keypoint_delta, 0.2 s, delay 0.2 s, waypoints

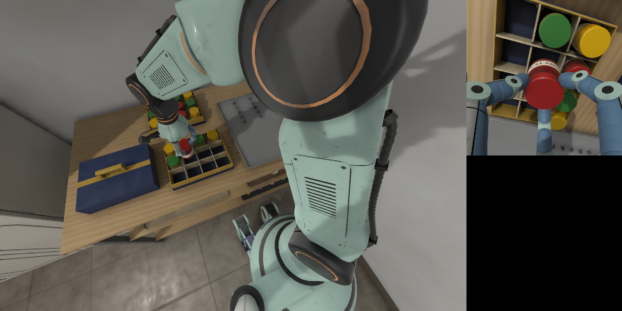R -183 482 304, 0 100 -1, -12 1 99, 40, tips 0 -28 146, 24 13 146, -24 15 146. Base. Camera 1433, 0 88 48, 100 0 0

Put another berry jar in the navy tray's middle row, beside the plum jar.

R499548501500500513503501485t500514495i481489491m517490492 B500500500
